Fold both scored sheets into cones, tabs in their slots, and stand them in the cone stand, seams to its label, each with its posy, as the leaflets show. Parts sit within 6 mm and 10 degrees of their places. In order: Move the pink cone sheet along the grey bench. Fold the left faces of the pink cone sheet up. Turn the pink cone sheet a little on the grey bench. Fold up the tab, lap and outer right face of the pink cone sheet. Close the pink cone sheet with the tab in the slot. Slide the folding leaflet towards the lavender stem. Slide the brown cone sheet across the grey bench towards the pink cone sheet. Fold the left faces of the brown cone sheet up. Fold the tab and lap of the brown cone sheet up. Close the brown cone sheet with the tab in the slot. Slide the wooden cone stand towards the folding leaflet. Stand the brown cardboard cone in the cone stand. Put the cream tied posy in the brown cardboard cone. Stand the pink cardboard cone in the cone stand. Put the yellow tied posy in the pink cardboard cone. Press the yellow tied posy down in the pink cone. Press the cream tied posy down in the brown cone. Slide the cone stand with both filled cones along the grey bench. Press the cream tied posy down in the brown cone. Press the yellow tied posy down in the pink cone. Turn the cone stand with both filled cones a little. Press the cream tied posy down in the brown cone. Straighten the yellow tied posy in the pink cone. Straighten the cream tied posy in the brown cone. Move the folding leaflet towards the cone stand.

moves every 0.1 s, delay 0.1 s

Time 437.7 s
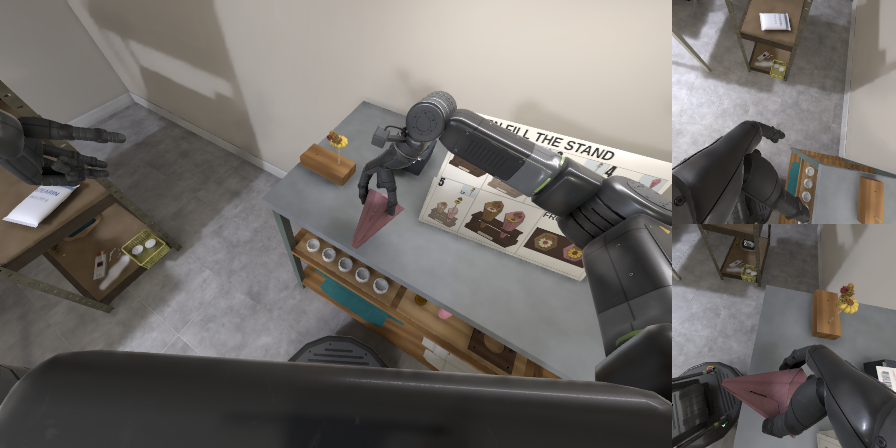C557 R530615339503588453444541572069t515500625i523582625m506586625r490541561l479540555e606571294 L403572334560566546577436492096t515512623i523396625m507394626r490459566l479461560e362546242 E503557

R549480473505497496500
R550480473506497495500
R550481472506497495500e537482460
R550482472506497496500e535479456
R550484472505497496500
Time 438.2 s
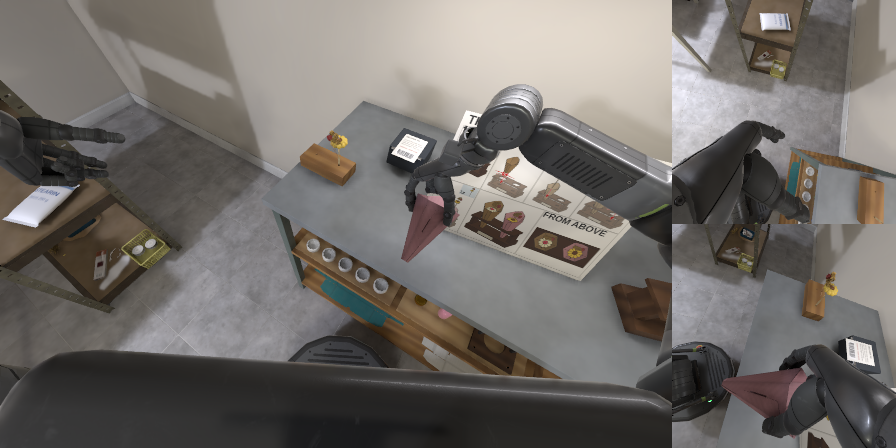C557 R554606325512592463444537574069t515500625i523582625m506586625r490541561l479540555e625562275 L403573334560566546577436492096t515512623i523396625m507394626r490459566l479461560e362546242 E503557

R551485471505497496500
R550485470506497495500
R550486470506497495500
R549487471506498495500
R550488471505498495500
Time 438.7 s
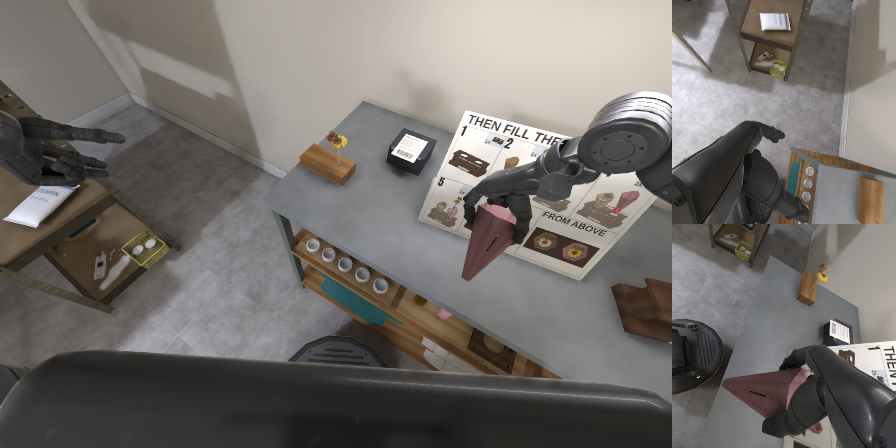C557 R580599311521594474443533575069t515500625i523582625m506586625r490541561l479540555e636552245 L403572334560566546577436492096t515512623i523396625m507394626r490459566l479461560e362546242 E503557

R550488471505497496500
R550488471506497496500
R549488471506498495500
R550488471506498495500e486480435
R550488471506498495500
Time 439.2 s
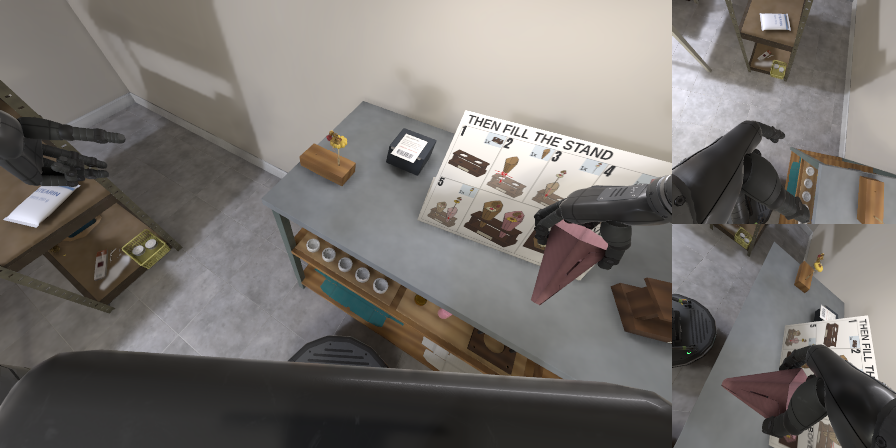C557 R605593296529594486442530576069t515500625i523582625m506586625r490541561l479540555e634540212 L403572334560566546577436492096t515512623i523396625m507394626r490459566l479461560e362546242 E503557

R550489472506498496500
R549489472506497496500
R550488472506497495500
R550488472506498495500e478504462
R550488472506498495500
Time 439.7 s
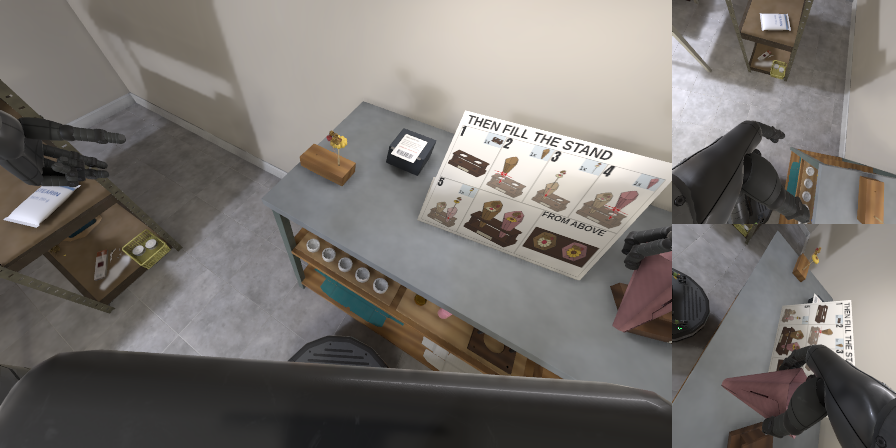C557 R630587281537593498441525577069t515500625i523582625m506586625r490541561l479540555e622537188 L403572334560566546577436492096t515512623i523396625m507394626r490459566l479461560e362546243 E503557

R549489472506498496500
R549489472506498496500
R550488471506497496500
R550488471506497496500
R550488472507498496500
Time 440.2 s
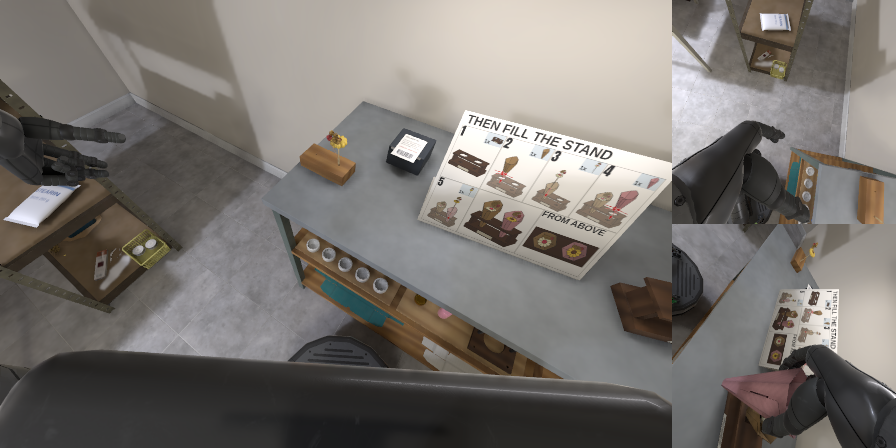C557 R655581266543590510440520577069t515500625i523582625m506586625r490541561l479540555e615542179 L403572335560566546577436492096t515512623i523396625m507394626r490459566l479461560e362546243 E503557

R550489474507498496500
R552490476507498496500
R554492481507498497500
R555496490507498497500
R555500501507498497500
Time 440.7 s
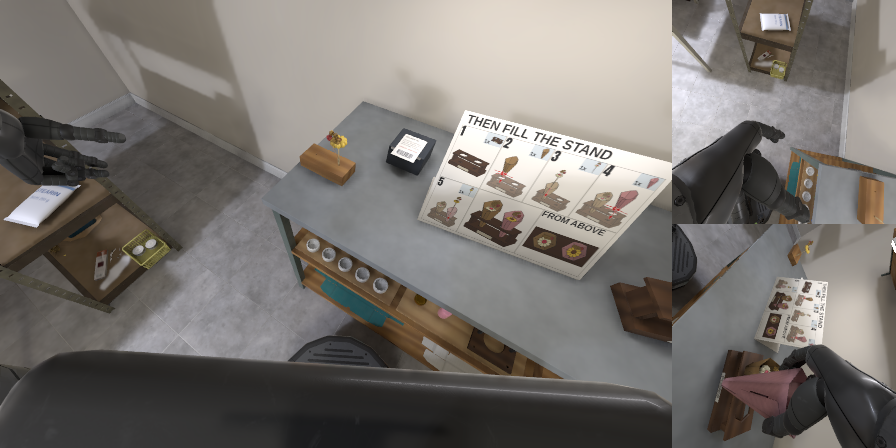C557 R682576254547585524438513577069t515500625i523582625m506586625r490541561l479540555e619547183 L403572335560566546577436492096t515512623i523396625m507394626r490459566l479461560e362546243 E503557

R550506518506498496500
R543512532506498496500
R536517540507498497500
R529522541507498497500
R520527532507498496500
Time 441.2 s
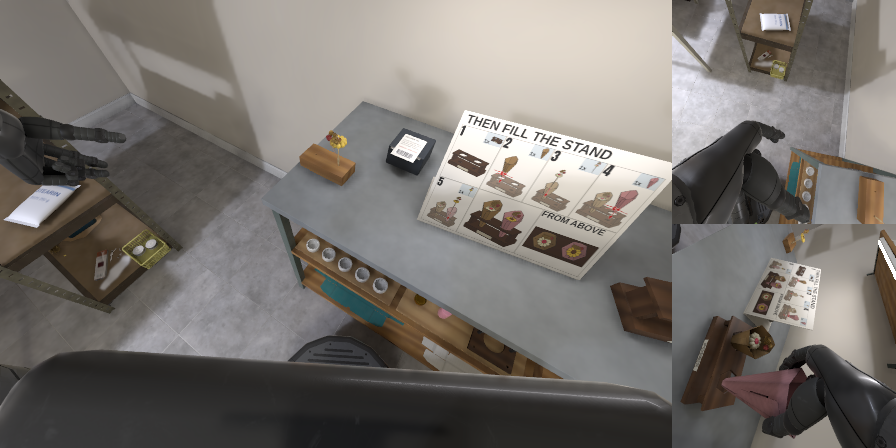C557 R705582265550579536435506576069t515500625i523582625m506586625r490541561l479540555e631551204 L403572335560566546577436492096t515512623i523396625m507394626r490459566l479461560e362546243 E503557

R512529521507498496500
R505527509508498497500
R501523503507498498500
R499514501504499498500
hold
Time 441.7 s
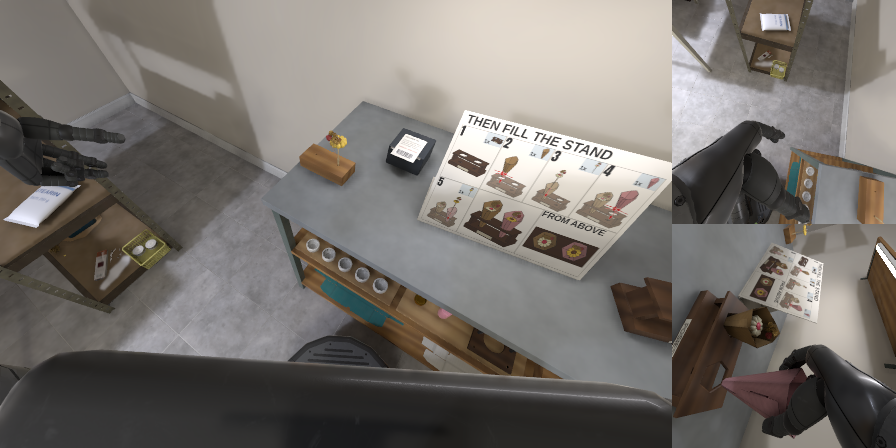C557 R710595273552571547432500574069t515500625i523582625m506586625r490541561l479540555e632557208 L403572334559566546577436492096t515512623i523396625m507394626r490459566l479461560e362546242 E503557

hold
R499499502500500500500
R499499501
hold
hold
hold
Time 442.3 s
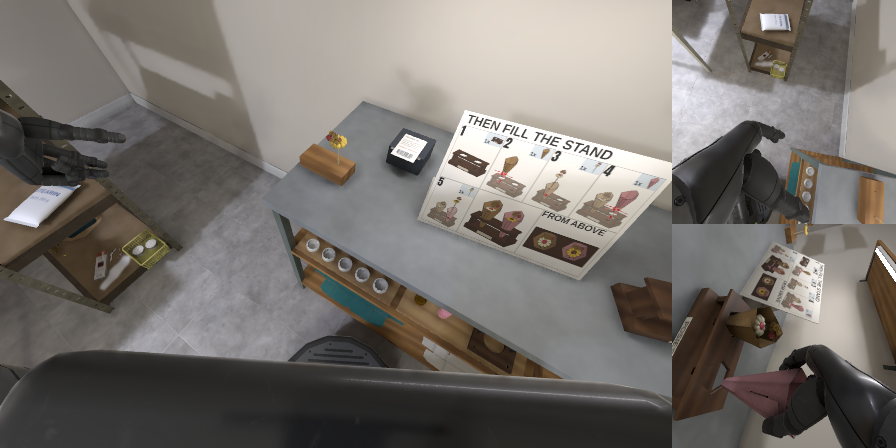C557 R710595273552570548432500574069t515500625i523582625m506586625r490541561l479540555e632557208 L403572334559566546577436492096t515512623i523396625m507394626r490459566l479461560e362546243 E503557

R497499502
R497498503
hold
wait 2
R499499501
E491497
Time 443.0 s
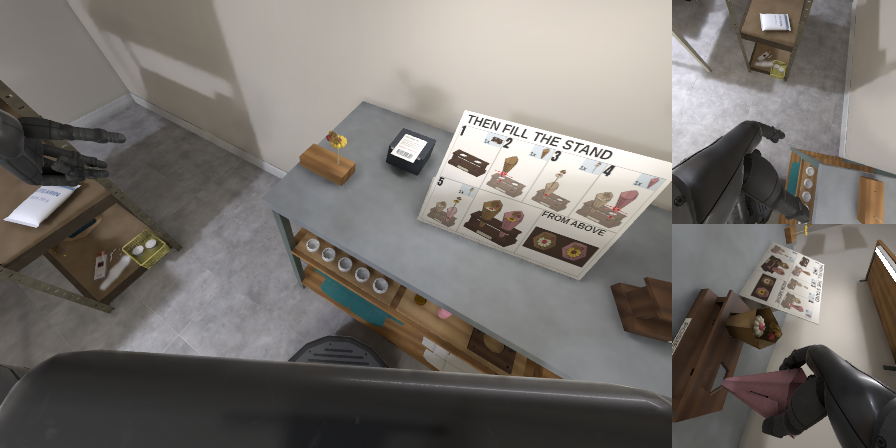C557 R709595273552571548432500574069t515500625i523582625m506586625r490541561l479540555e632557207 L403572334559566546577436492096t515512623i523396625m507394626r490459566l479461560e362546243 E503557

E469490
E439481
E408471
E380461
E360455
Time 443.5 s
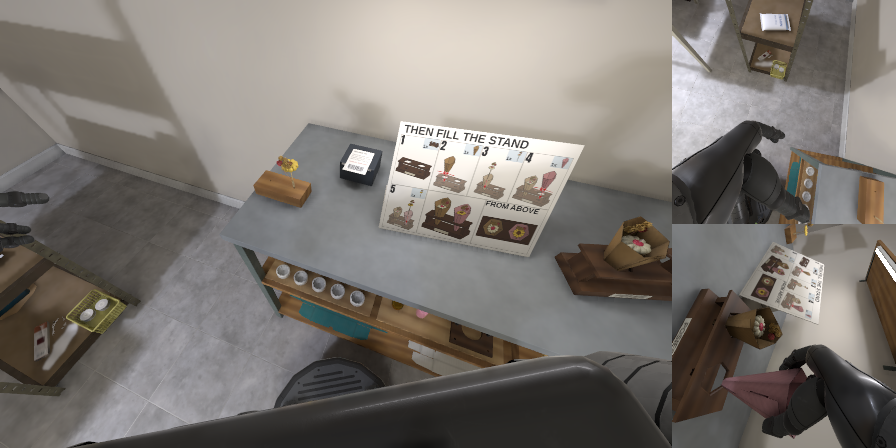C551 R683597341533570563411500546069t515500625i523582625m506586625r490541561l479540555e633559252 L374574294540566563575436519096t515512623i523396625m507394626r490459566l479461560e367548193 E483551

E348451
R498499501500500501500 E346450
E355453
E372459
R499499500 E398467
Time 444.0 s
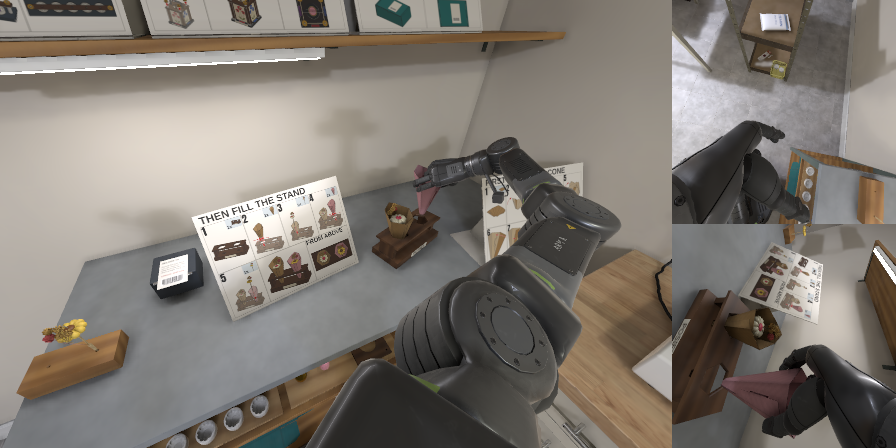C536 R548603436477571567405499468069t515500625i523582625m506586625r490541561l479540555e577564338 L367580182483566573539437567096t515512623i523396625m507394626r490459566l479461560e434553106 E438536

E431478
hold
hold
hold
hold
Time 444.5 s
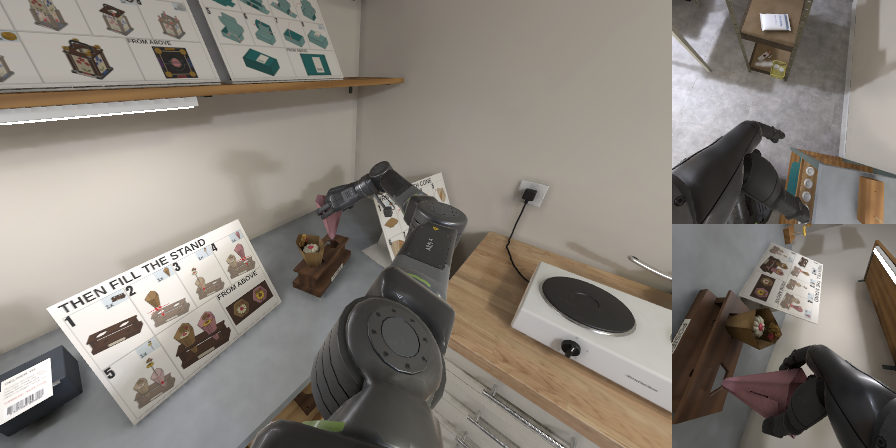C531 R497604441462571560415499447069t515500625i523582625m506586625r490541561l479540555e548566353 L382581151466566567522437574096t515512623i523396625m507394626r490459566l479461560e465555094 E424531

hold
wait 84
R498506498501500501500
R498515497501501502500
R498525496500502502500
R498532497
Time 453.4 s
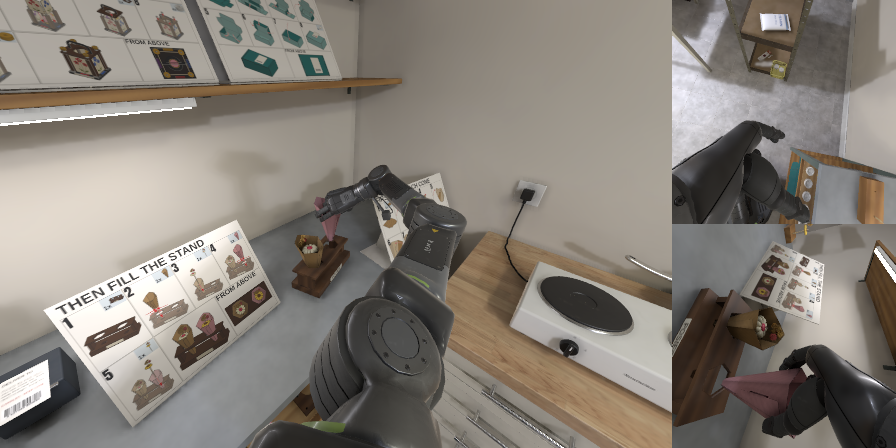C531 R497608440461570560415498447069t515500625i523582625m506586625r490541561l479540555e549569352 L382581151466566567522436574096t515512623i523396625m507394626r490459566l479461560e465555094 E424531

R498532498
R499529499501500500500e495517500
R499523499e495517499
R499517499e495515500
R499512499e496510500
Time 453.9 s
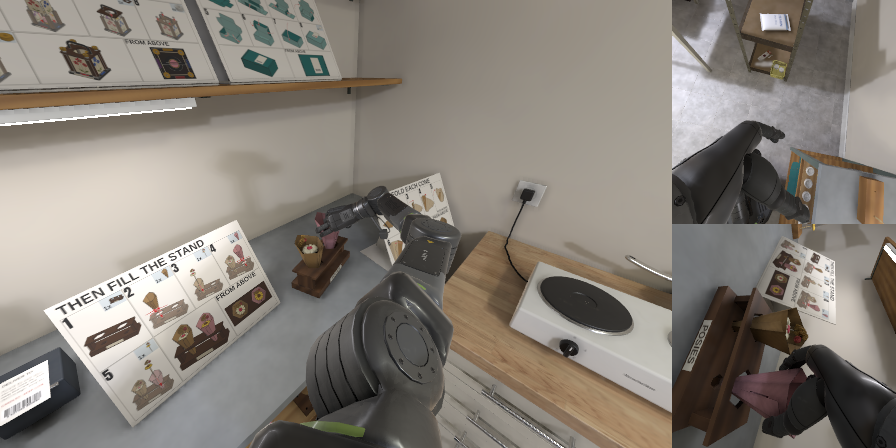C531 R497624440461569561415498448069t515500625i523582625m506586625r490541561l479540555e547577352 L382581151466566567522437574096t515512623i523396625m507394626r490459566l479461560e465555093 E424531

R499510499e496508501
R499507499
R499506499
R499505499
hold
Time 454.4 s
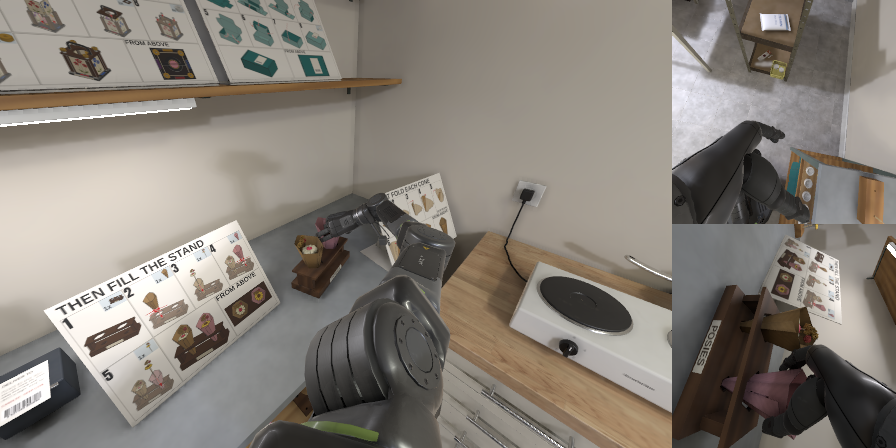C531 R497628440461569561414497449069t515500625i523582625m505585626r490541561l479540555e545579352 L382581151466566567522436574096t515512623i523396625m507394626r490459566l479461560e464555094 E424531

R497501499500497499500
R498501500500494498500
R498501501500492498500
R499500500500492499500t501503500e477499510
R499498500501494499500t500501500m500499500
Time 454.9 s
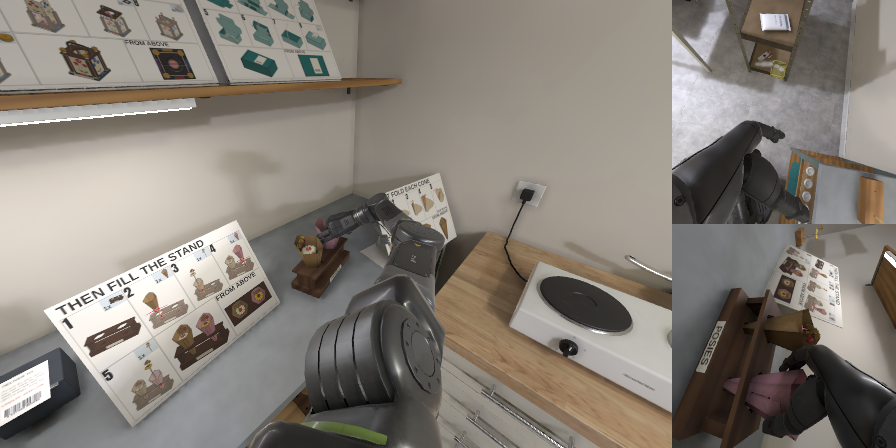C531 R496628440457570557419497442067t515501625i523581625m506584626r490541561l479540555e537578356 L382581151466566567522437574096t515512623i523396625m507394626r490459566l479461560e464555094 E424531

Rt500499500i500501500m499501500
Rt499498500i500502500m499502500
Rt499497500i500503500m499503500
Rt500497500i500504500m500503500
Rt500494500i500508500m500508500r500500501l500500501
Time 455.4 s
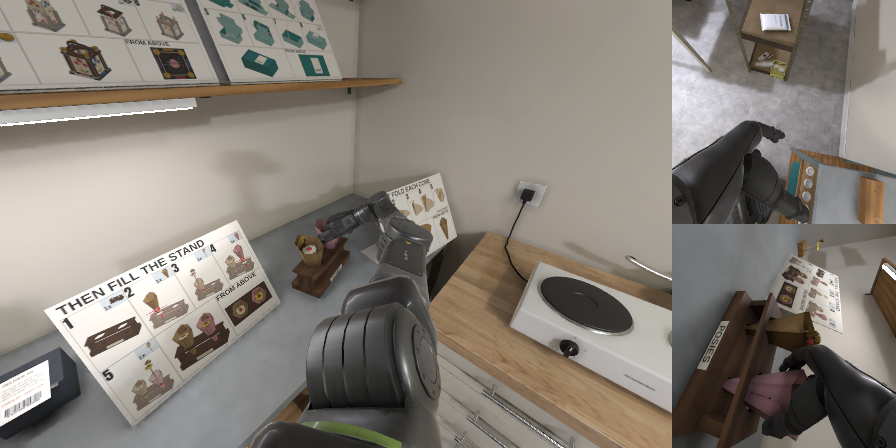C531 R497628440455569556421498439072t515498625i523584625m505586626r490541561l479540555e536578356 L382581151466566567522436574096t515512623i523396625m507394626r490459566l479461560e465555094 E424531

Rt500492499i500515500m501517499r500500502l500500502
Rt500495499m502518499
Rt500499500m502516498r500500502l500500502
Rt500502501i500502500m502510498r500500502
Rt500503501
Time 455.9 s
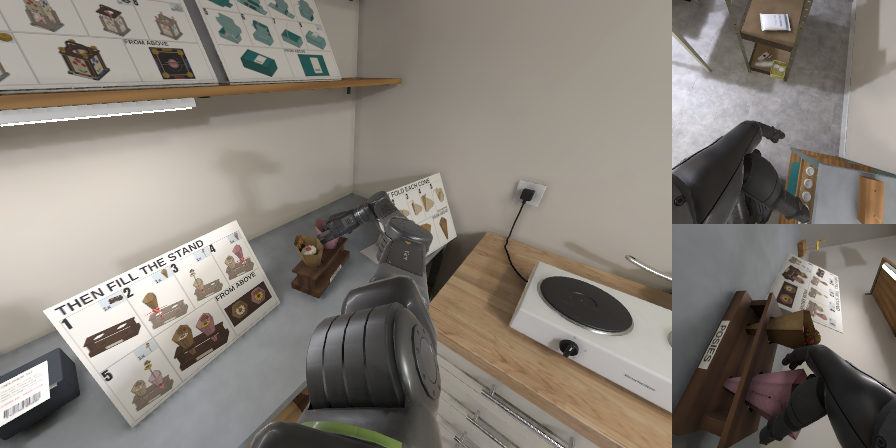C531 R497628440455570556421498439096t515490624i523599625m506603625r490541563l478540557e535578356 L382581151466566567522437574096t515512623i523396625m507394626r490459566l479461560e465555093 E424531

Rm501504498r500500502l500499501
Rm501502499r500499501
R498499499t500501500m500501499r500499501
Rm500501500l501500501
Rm500501500
R498498498m501500500
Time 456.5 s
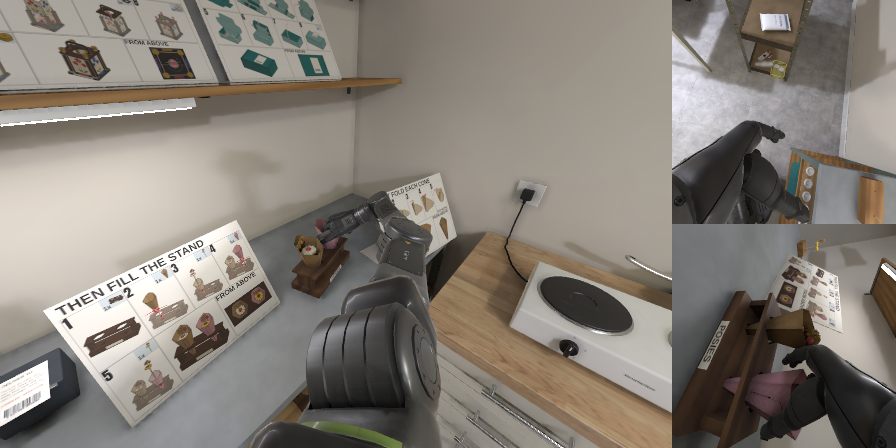C531 R497628440455570556421498439093t515494625i523600625m507603625r490540566l479539559e535578356 L382581151466566567522437574096t515512623i523396625m507394626r490459566l479461560e465555093 E424531

R500493496m500499500
R503487493e519503491
R507478490m499499500
R509471489
R508465490m500498500
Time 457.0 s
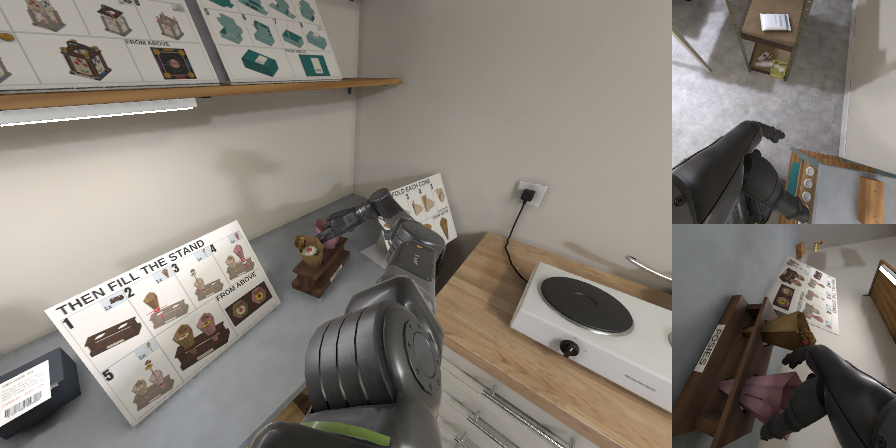C531 R499622437455570556421498439092t515494625i523600625m506602625r490540566l479540559e545578352 L382582151466566567522436574096t515512623i523396625m507394626r490459566l479461560e465555093 E424531

R505464492
R502468495
R501475497
R499485498
R499494499
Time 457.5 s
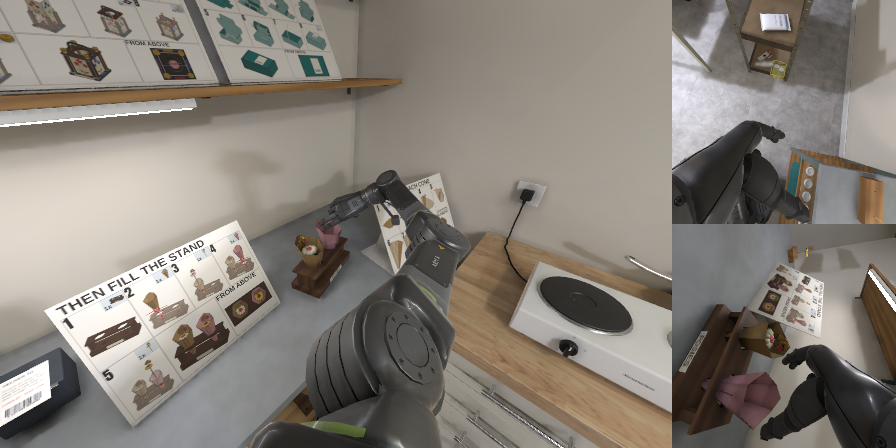C531 R502607435455570556421498439091t515494625i523600625m507600625r490540566l479540559e550575350 L382582151466566567522436574096t515512623i523396625m507394626r490459566l479461560e465555094 E424531

hold
hold
hold
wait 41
R499485500498495498500i500499500m500498501
R501471501496491496500t500506500i500494500m500492501
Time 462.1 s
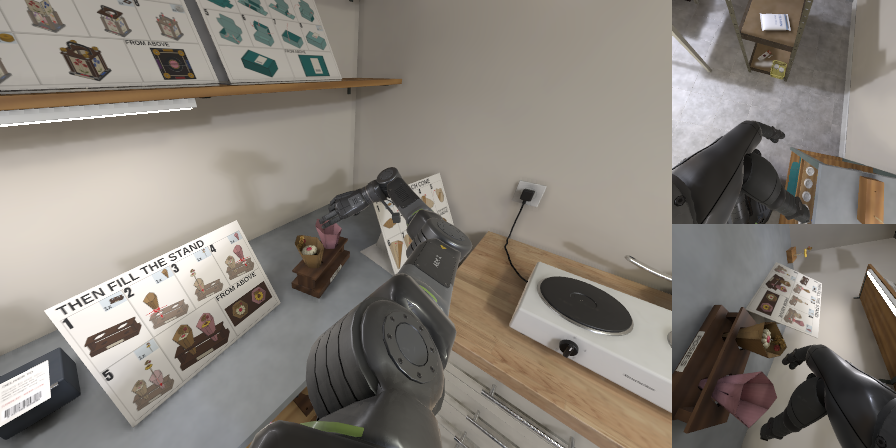C531 R502607434455570556421498438091t515494625i523600625m507600625r490540566l479540559e549573351 L382582151466566567522436574096t515512623i523396625m507394626r490459566l479461560e465555094 E424531

R507463499495489495500t500511500i500488500m500488500
R515463497496490494500t500511500i500489500m500489500
R513468490496490495500t500510500i500489500m500488500
R501479479496491496500t500510500i500489500m500488500
R490488469496491496500t500510500i500489500m500488500
